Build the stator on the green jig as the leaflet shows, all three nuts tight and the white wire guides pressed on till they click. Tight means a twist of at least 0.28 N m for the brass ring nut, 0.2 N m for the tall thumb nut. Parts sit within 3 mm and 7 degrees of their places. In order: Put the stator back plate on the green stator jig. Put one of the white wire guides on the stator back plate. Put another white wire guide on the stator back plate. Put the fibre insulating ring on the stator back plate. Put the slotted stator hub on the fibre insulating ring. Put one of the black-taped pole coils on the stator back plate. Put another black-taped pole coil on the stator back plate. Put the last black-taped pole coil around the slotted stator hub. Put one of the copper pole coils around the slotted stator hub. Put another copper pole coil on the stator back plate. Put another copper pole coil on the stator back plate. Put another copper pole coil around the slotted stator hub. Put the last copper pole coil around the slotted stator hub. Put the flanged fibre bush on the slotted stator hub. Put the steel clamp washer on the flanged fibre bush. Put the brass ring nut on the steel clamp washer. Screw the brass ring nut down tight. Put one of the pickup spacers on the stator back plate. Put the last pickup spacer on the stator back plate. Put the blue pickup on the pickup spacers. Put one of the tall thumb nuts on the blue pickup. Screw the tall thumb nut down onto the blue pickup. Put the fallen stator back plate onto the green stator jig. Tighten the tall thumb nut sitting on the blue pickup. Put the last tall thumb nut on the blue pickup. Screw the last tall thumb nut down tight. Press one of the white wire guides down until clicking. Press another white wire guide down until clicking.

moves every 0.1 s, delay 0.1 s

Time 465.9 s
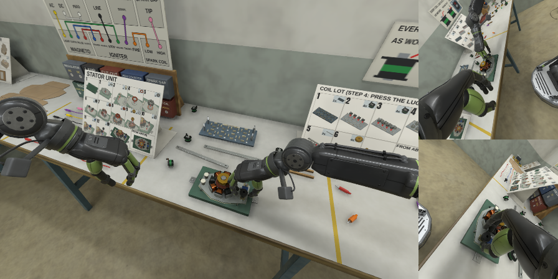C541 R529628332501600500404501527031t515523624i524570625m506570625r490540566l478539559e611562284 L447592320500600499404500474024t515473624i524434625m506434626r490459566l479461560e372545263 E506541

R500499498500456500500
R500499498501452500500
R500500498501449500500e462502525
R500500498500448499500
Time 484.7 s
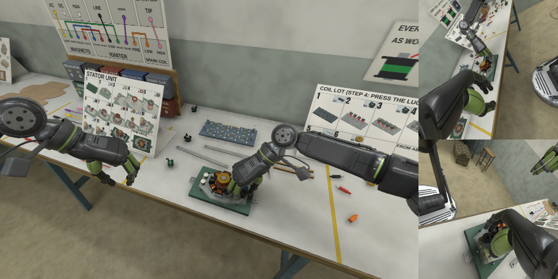C541 R529628332500600500409500459031t515524624i524570626m506570625r490540566l478539559e600568292 L447592320500600499404500474024t515473624i524434625m506434626r490459566l479461560e371545263 E506541

R501499498500449499500e455495523
R500500498501448499500t498500500i500498500
R500500499501457499500t498500500i500494500m500496500
R500502498500471499500
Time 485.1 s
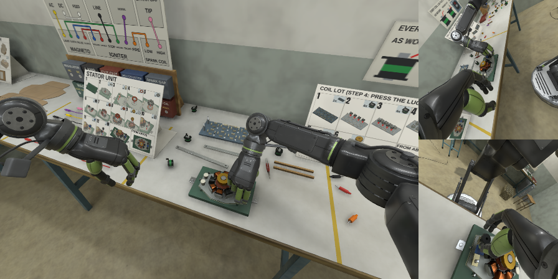C541 R529628332499600500465499406033t517521624i524569626m506570625r490540566l478539559e582567301 L447592320500600499404500474024t515473624i524434625m506434626r490459566l479461560e371545263 E506541

R501503499501486499500t498501500i500494500m500496500
R501503499501498499500t497501500i500494500m500496500
R500503499500517500500i500494500m500496500e510500497
R500503499500538500500i500494500m500496500
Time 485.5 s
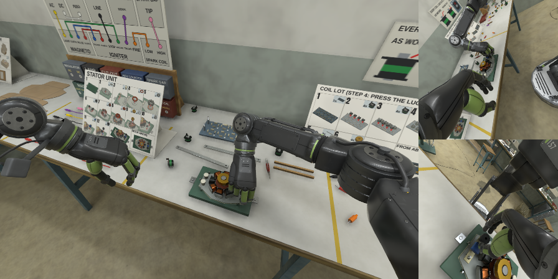C541 R530628332500600500490500401028t518520624i524561626m506564625r490540566l478539559e577566304 L447592320500600499404500474024t515473624i524434625m506434626r490459566l479461560e372545263 E506541

R502502500500551500500i500494500m500496500
R503502500499555500500i500494500m500496500e545506479
R503502500499555500500i499498499m500495500
R502501500500555501500i499499499m500495500e543499474
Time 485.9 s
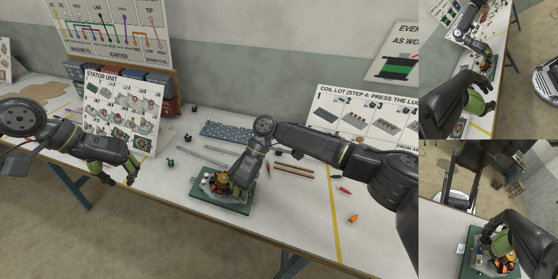C541 R529628332500600500430500428022t513520624i525555626m506559625r490540566l478539559e592568297 L447592320500600499404500474024t515473624i524434625m506434626r490459566l479461560e372545263 E506541

R502500501501552501500t502507500i499496499m500498499l501500500
R502499501500547501500t501512498i499493498m499496497r500501498l501500498e531489478
R502500501500543501500t501516497i498491497m499492496r500500497e523482484
R503499501501539501500t501512497m499491496l501500497
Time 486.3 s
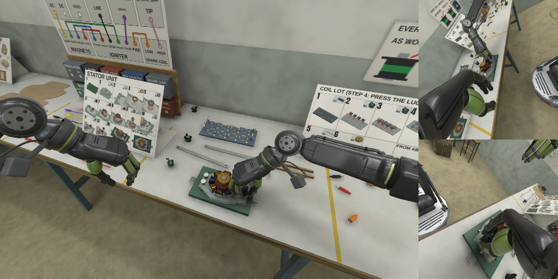C541 R529629332501600499400501496016t515525624i524552626m507561626r490540565l479540559e607565288 L447592320500600499404500474024t515473624i524434625m506434626r490459566l479461560e372545263 E506541

R503499501501535501500r500500497
R503499500501532501500m499489495r500500497l501500498e509495492
R504499499500533501500t500509498r500500497l500500498e506514491
R504499499500536501500r500500497l500500498e506531488
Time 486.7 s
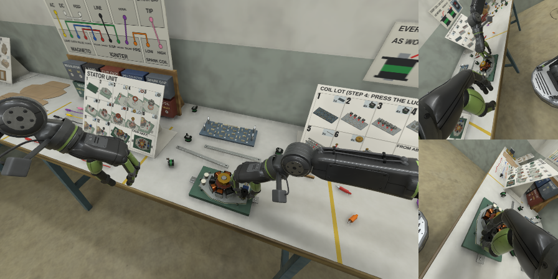C541 R529629332500600500412501548014t515528624i523552625m506562626r490540562l479540556e613560284 L447592320500600499404500474024t515473624i524434625m506434626r490459566l479461560e372545263 E506541

R505499499500538500500t500508498m499489495r500501497l500500498e499532493
R506500499500543500500t501507498l500501498e493525500
R506500499500549500500m500489495r500501498l500501498e483522509
R506500499500553499500i498492497e473521517
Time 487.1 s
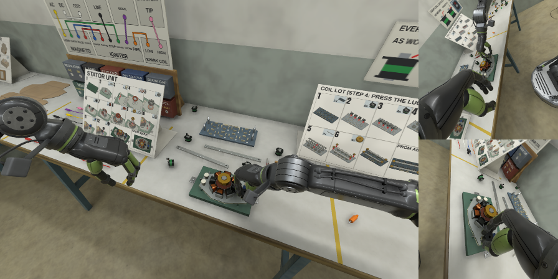C541 R528629332500600499452501588013t515530623i524552625m506564627r490540558l478540553e612572281 L448592320500600499404500474024t515473624i524434625m506434626r490459566l479461560e372545263 E506541

R508501498500555499500t500504499i499494498m499488496r500501499e465520521
R509501498500540499500t500501500i500499500m498493498
R511500497500516498500t500497501i501505502m498499500r500500501l500500501
R512500497500489498500t500494501i501507502m498501500
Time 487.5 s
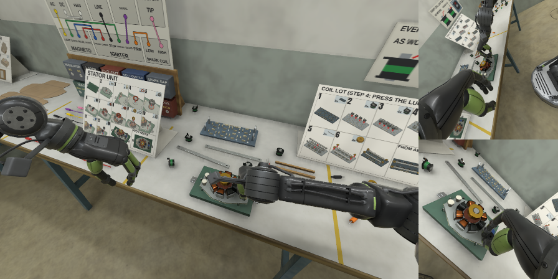C541 R528628333499600500519500598007t515534622i523547624m511566627r490541557l478541552e601580289 L448592320500600499404500474024t515473624i524434625m506434626r490459566l479461560e373545263 E506541

R512500498501467498500t500493500i500508500m498502499
R510500499501454498500t500491500i501515500m496505498r500500502l500500502e533481480
R507499500501451499500t500495501i501515500m495503498r500499504l501499504e528476483
R504499500501453500500i500515499m496500498l500500503e520472490
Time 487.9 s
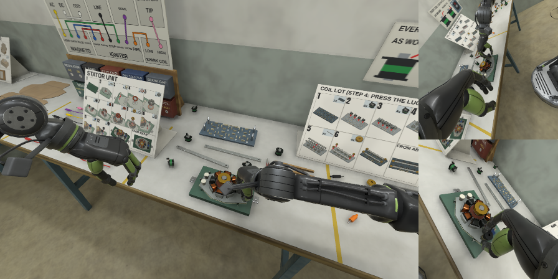C541 R529628332500600499476501597024t515526623i524560626m509572627r490541558l478541553e609576284 L448591320500600500404500474024t515473624i524434625m506434626r490459566l479461560e372545264 E506541

R501498500501460500500i499511498m497498498r500498503l500500503e511474497
R499497500501463501500i499504500m499498500r500500502l500500502
R499497499501465501500i499497501m501498501r500500502
R500498499501466501500i500495501r500500502l500500501
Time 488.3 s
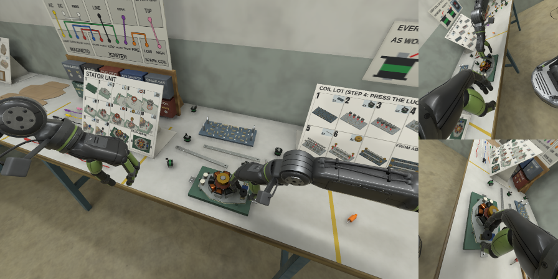C541 R529629332501600499423501564034t515524624i524575624m505571624r490539563l478540557e613565282 L447592320500600499404500473024t515473624i524434625m506434626r490459566l479461560e371545263 E506541

R501499499501466500500r500500502l500500501
R501499499501464500500
R500499498500461500500r500501501l501499501e483507514
R499499498500458500500l501499501
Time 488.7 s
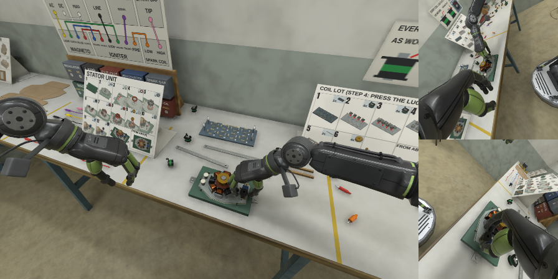C541 R529628333501600500401501515031t515524624i524570625m506570626r490539565l478540558e610565285 L447592320500600499404500473024t515473624i524434625m506434626r490459566l479461560e371545263 E506541

R500499498501454500500
R500500497500450500500e463504525
R500500498500449500500
R501499498501448499500
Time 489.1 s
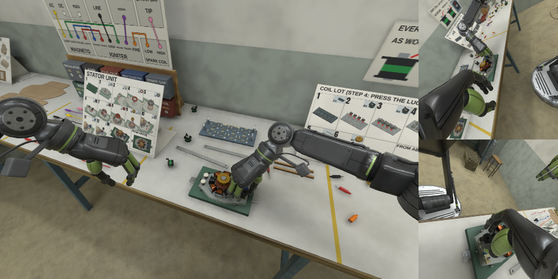C541 R529628332500600500414500448031t516524624i524570625m506570626r490540566l479539559e598568294 L447592320500600499404500474024t515473624i524434625m506434626r490459566l479461560e371545263 E506541

R501500498501448499500t498501500e455495521
R500500499501455499500
R499500499500474499500t496502500
Rt496504500
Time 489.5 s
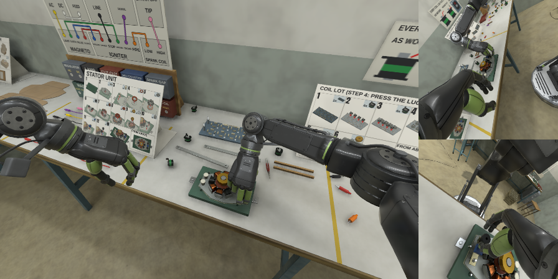C541 R529628332499600500472499404033t518521624i524570625m506570626r490540566l479539559e581567302 L447592320500600499404500474024t515473624i524434625m506434626r490459566l479461560e372545263 E506541

Rt496505500
Rt495505500
R500501498501498500500t497503499i500495500m500494500
R500503498501491500500t498502499
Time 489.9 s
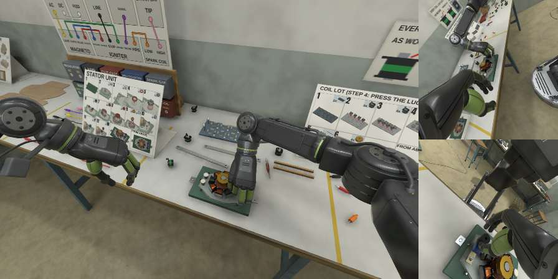C541 R529628332500600499479499402033t516522625i524570625m506570626r490540566l479539559e578567303 L447592320500600499404500474024t515473624i524434625m506434626r490459566l479461560e371545263 E506541

R500504499501487500500t499502499i500495500m500494500
R500504499501494499500t498502500i500495500m500494500
R500503499500508499500t497500500i500495500m500494500
R500503499500530500500i500495500m500494500e521502493
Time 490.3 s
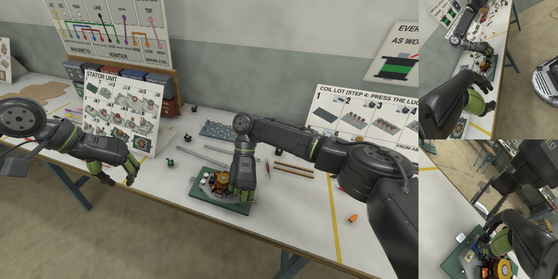C541 R530628332500600500491500400026t519522624i524564625m506562626r490540566l479539559e577566304 L447592320500600499404500474024t515473624i524434625m506434626r490459566l479461560e372546263 E506541

R501503499500547501500i500495500m500494500
R502503499500553501500i500495500m500494500
R503503499499555500500i500495500m500499499e545505477
R503502500499555500500i500494500
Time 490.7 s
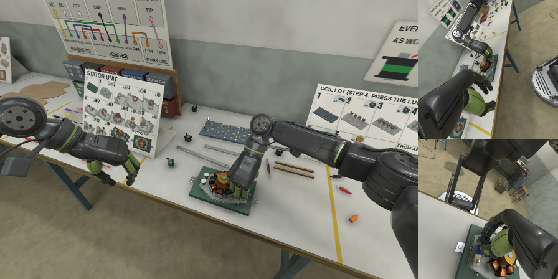C541 R529628332500600501436500423021t513520624i524557626m507556627r490540566l479539559e590568298 L447591320500600499404500474024t515473624i524434625m506434626r490459566l479461560e372545263 E506541

R503501501500554501500t502504500i500497500m500496498e541498473
R503500501500549502500t501510499i499498499m499492498r500500499l500500499
R503500501500545501500t501514497i498496497m499489496r500500497l500500497e526484482
R503500501501541500500t501515496i498495497m499486494
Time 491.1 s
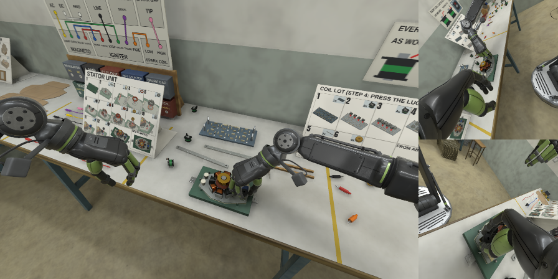C541 R529629332500600499401500490017t515524624i524553626m507560627r490540566l479539559e606567288 L447592320500600499404500474024t515473624i524434625m506434626r490459566l479461560e372545263 E506541

R503500500501536501500t501513497r500500497l501500497
R504500499500533501500t500511497i499494498r500500497
R504500498500533501500r500500497l501501498e508506491
R504500498500534501500r500500497l500500498e506525489
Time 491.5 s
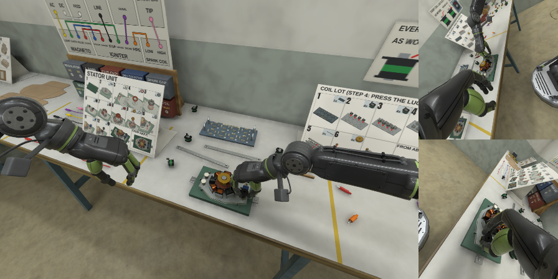C541 R529629333500600500410501544015t515526624i524553625m508561628r491540562l479539556e612560284 L447592320500600499404500474024t515473624i524434625m506434626r490459566l479461560e372545263 E506541

R505500498500537500500e501533491
R505500498500541500500t502510498i498495498r499501497l500500498e494529497
R505501497500547500500e487524505
R505501497499552500500e477522514
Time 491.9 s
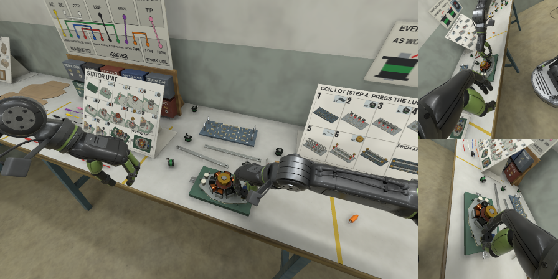C541 R529629333500600500446500584015t514528623i524554625m508562628r490540558l479540553e612572281 L447592320500600499404500474024t515473624i524434625m506434626r490459566l479461560e372545263 E506541

R507502497499554500500m497482492r500501499l500501499e468521519
R508502497499548499500t501504499i499497499m497488496e467518518
R510502496500526499500t500498500i501502501m498496499r500500501l500500501
R511501495500500498500t499494501i501506502m499501500r500499501l500499501
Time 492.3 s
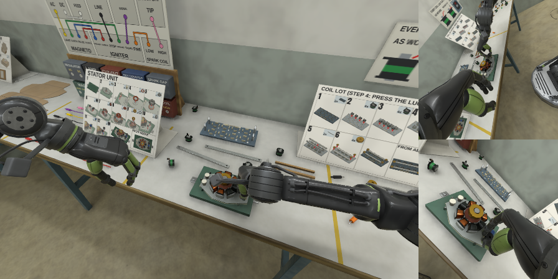C541 R528628333499600500516500599008t516534622i522550624m511564629r490541557l478541552e601581288 L448592320500600499404500474024t515473624i524434625m506434626r490459566l479461560e373545263 E506541

R512501496499475498500t499492501i501507501m499503499
R510501498500457498500t500491501i501511500m499505498
R508501499501451498500i500516500m496508497r500500503l501499503e531478482
R504500500501451499500t500498501i499515499m496504496r500499504l501499504e524472488
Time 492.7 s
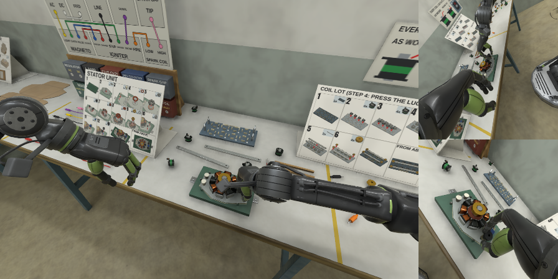C541 R529628333500600499484501599024t515526624i524560625m512571628r490540558l478540553e607578284 L448592320500600500404500474024t515473624i524434625m506434626r490459566l479461560e372545264 E506541

R501499500501455500500i499511499m494500497l500500503e514473495
R498497499501460501500i499503500m497497499r500501504l500500502e507472501
R498497498501463501500i500497501m499496501r500501504l500500502e501470506
R500497499501466501500i500495501
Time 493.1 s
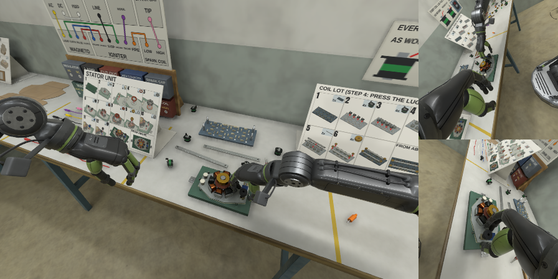C541 R529629332501600499425502566035t515523624i523575625m506573624r490539562l478539557e613566282 L447592320500600499404500473024t515473624i524434625m506434626r490459566l479461560e371545263 E506541

R501498500501468501500r500500502l500500502
R501499499501467501500
R501499498500462500500
R500499498500458500500
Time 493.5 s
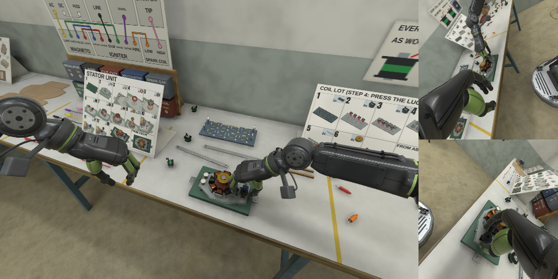C541 R529628332501600500402501521031t515524625i523570626m506570626r490540566l478539559e611563285 L447591320500600499404500474024t515473624i524434625m506434626r490459566l479461560e372545263 E506541

R500499498500453500500e471509521
R500500498501450500500
R500500498501449500500e459502526
R500500498500448499500
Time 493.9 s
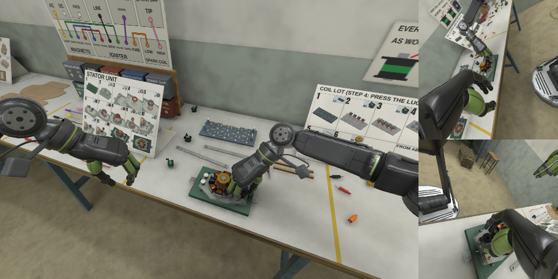C541 R529629332500600500412500453031t515524625i523570626m506570626r490540566l478539559e599568293 L447592320500600499404500474024t515473624i524434625m506434626r490459566l479461560e371545263 E506541

R500499498501447499500e453496523
R500500499501450499500i500494500m500495500
R500502499501461499500t495501500
R498503499501474499500i500494500m500494500
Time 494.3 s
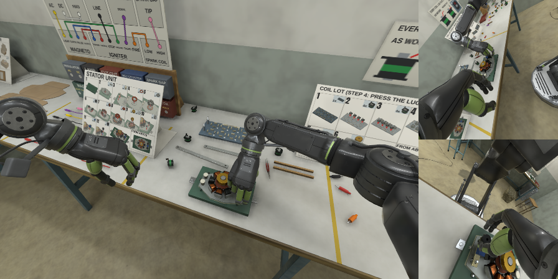C541 R530628332499600499469499405031t522523625i523568626m506569626r490540566l478539559e581567302 L447592320500600499404500474024t515473624i524434625m506434626r490459566l479461560e371546263 E506541

R498503500501489500500i500494500m500494500
R497503500501502500500t489499500i500494500m500494500
R497502500500523500500i500493500m500494500e513501496
R497502500500542501500i500493500m500494500
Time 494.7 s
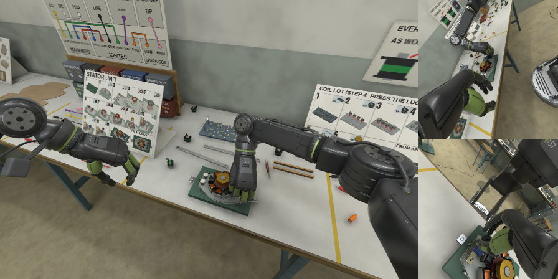C541 R530629332500600500488500401021t526525624i524560626m506561626r490540566l478539559e577567303 L447592320500600499404500474024t515473624i524434625m506434626r490459566l479461560e371546263 E506541

R498501501500552501500i500493500m500494500e541505483
R500501501500554501500t494504500i500498499m500499499
R501500501500555500500t498511498i499497498m500497497r500500499l501500499e545499476
R501499501501554500500t502516496i499496497m500493495r500500497l501501497
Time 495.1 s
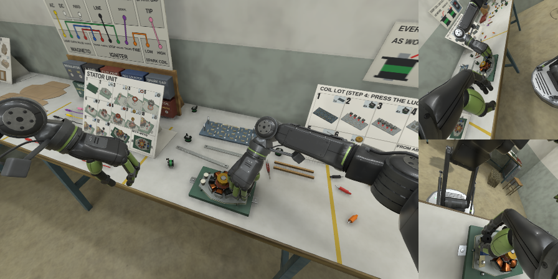C541 R529629332500600499426500433018t517522625i524553626m506558627r490540566l478539559e593568297 L447592320500600499404500474024t515473624i524434625m506434626r490459566l479461560e372546263 E506541

R502499501501550501500t504516496i499494497m499490495
R502498501501544502500m499489495r500500497l501500497e528486480
R503498501501541501500i498494498m499487495r500500497l500500498
R503498500500537501500r500500497l500500498
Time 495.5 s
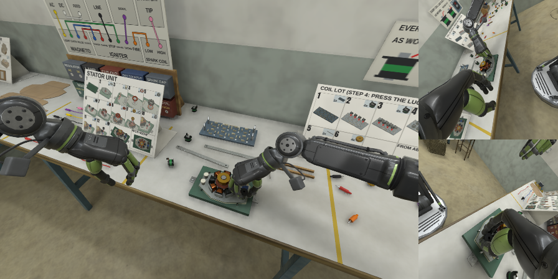C541 R529629332500600500400500501013t519528624i524553625m506560626r490540563l479540556e608564287 L447591320500600499404500474024t515473624i524434625m506434626r490459566l479461560e372545263 E506541

R503498499500533501500t501510497i498493497r500500497l500500498
R504499498500531500500e508495493
R504499498500532500500t501510498r500501497l500501498e507514491
R504499498500535500500i498494498m499487494e504531490
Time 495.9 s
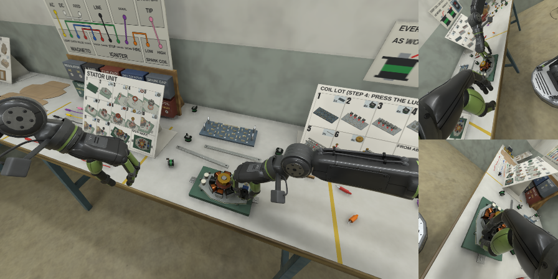C541 R529630332500600499414501551012t520530623i524553625m506561627r491540559l479540554e613560284 L447592320500600499404500474024t515473624i524434625m506434626r490459566l479461560e372545263 E506541

R505499498501537500500t501508498l500501498e499539491
R507499499501542500500m499485493r499501499l500501499e491536497
R507500499500549500500i499495498l500501499e481527508
R507501498499553499500t499502499r499501499e472521517
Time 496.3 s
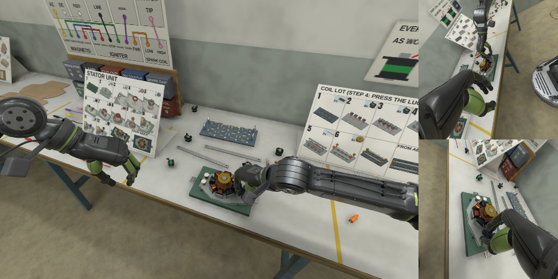C541 R528629332499600500454500589008t522535622i523552625m506564628r490541557l478541551e612574281 L448592320500600499404500474024t515473624i524434625m506434626r490459566l479461560e372545263 E506541

R509502498499554499500t500501500i500497499m499484493r500501499e464521520
R511501498500538498500i500500501m499494498
R512500496500514498500t500499500i500502500m499501500r500499501
R513500496500487498500t500497500i500504500m498503500r500499501
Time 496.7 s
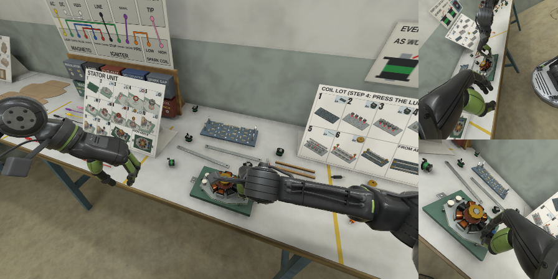C541 R528628333498600500519500598005t522536622i523550624m509563627r490542556l478542551e600582288 L448592320500600499404500474024t515473624i524434625m506434626r490459566l479461560e373545263 E506541

R512500497500465497500t500495500i500506500m497504500
R511501499501454497500t498490502i501513501m497508499r500500502l501498502e532478482
R508501501501451498500t496492501i501514500m497505497r500501504l501497503e529475484
R505500501501453499500t495494502i500517500m497501497r500499505l500499504e519473491
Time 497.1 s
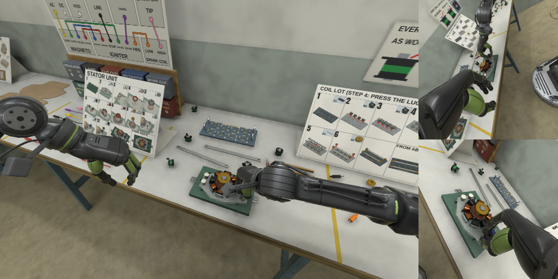C541 R529628332500600500474500597019t521531623i524558625m508572628r490541557l478541551e609577283 L448591320500600500404500474024t515473624i524434625m506434626r490459566l479461560e372545264 E506541

R501499500501457500500t496497501i499512500m499498499r500499503l500499503e511473498
R499497500501460501500i499505500m500497500r500500502e502469506
R500497499501463500500i500497500r500500502l500500502e498474508
R501497500502467500500r500500502l501500502
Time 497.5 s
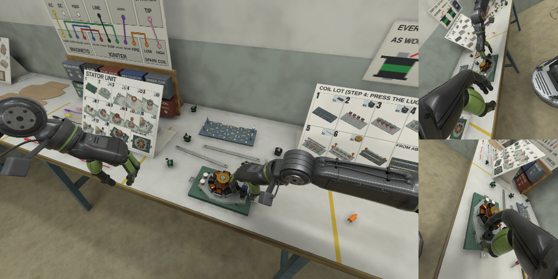C541 R529629332501600499420501560034t516524624i523575625m506572625r490540562l478539556e613565282 L447592320500600499404500473024t515473624i524434625m506434626r490459566l479461560e371545263 E506541

R501499500501467500500t499500500i500496500m500499500r500500502
R501499499500463500500r500500502l500500502
R500499498500459501500r500500502l500500502
R500500498500455500500
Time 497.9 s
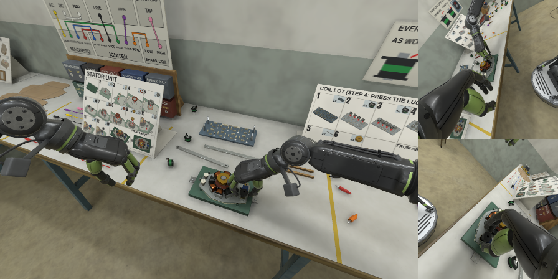C541 R529629332501600500401501510031t515524624i523570625m506570625r490540565l479539558e609564286 L447592320500600499404500473024t515473624i524434625m506434626r490459566l479461560e371545263 E506541

R500500498501451500500e467504524
R500499498501449500500
R500499498501448499500
R500500498500448499500
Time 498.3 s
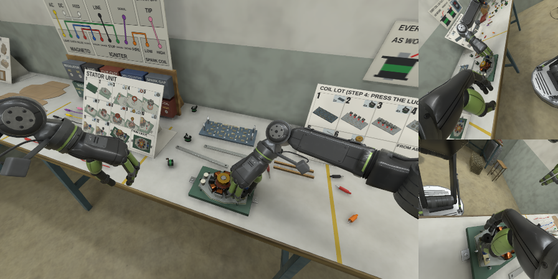C541 R529628332499600500419499441031t515524624i523570625m506570625r490540566l479539559e596567295 L447591320500600499404500474024t515473624i524434625m506434626r490459566l479461560e371545263 E506541

R500500499501449499500e455493520
R500499499501462499500t495502499
R499499500501482499500t491501499
R498500500t489501500
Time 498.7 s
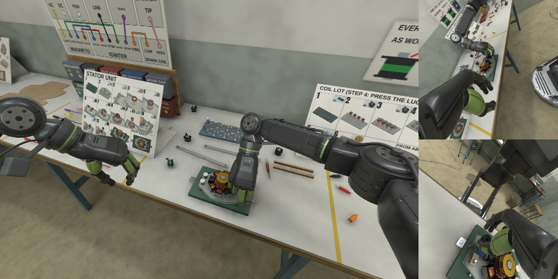C541 R530628332500600499475499403031t523523624i523570625m506570625r490540566l479539559e580566303 L447591320500600499404500474024t515473624i524434625m506434626r490459566l479461560e371545263 E506541

Rt488500500
Rt486500500i500501501m500499500
R497501500501494500500t490504500i500497500m500495500
R497502500501487500500t492504500i500496500
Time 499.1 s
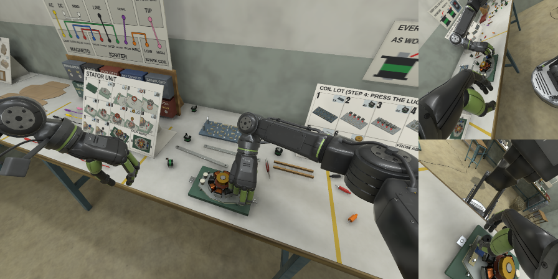C541 R530628332500600499479499402030t523524624i523570625m506570625r490540566l479539559e579566303 L447591320500600499404500474024t515473624i524434625m506434626r490459566l479461560e371545263 E506541

R496503499501489500500t492504500i500495500m500495500
R496503499500497500500t491504500i500496500m500495500
R496502499500516501500t490499500i500495500m500495500
R496502499501538501500i500495500m500495500e527505491
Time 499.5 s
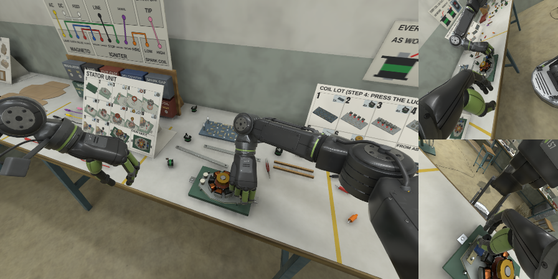C541 R530628332501600499489499401020t525528624i523565625m506563625r490540566l479539559e576566304 L447591320500600499404500474024t515473624i524434625m506434626r490459566l479461560e371545263 E506541

R497502500501550501500t490498500i500495500m500495500e539504485
R499501500500553501500i500495500m500495500
R500499500500554501500i500495500m500499500
R501499501500554501500i500495500e543498474
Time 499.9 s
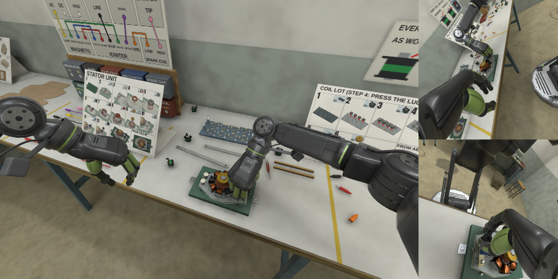C541 R529629332500600500430500429019t518524625i523558625m506559626r490540566l479539559e592568297 L447591320500600499404500474024t515473624i524434625m506434626r490459566l479461560e371545263 E506541

R501499501500550501500i500495500
R502498501500545501500t501507499i500499499m500494498
R503498501501542501500t502512498i499497498m499491496r500500498l500501499e523481484
R502499500501537500500t502517496i499495497m499488494r500500497l501500497
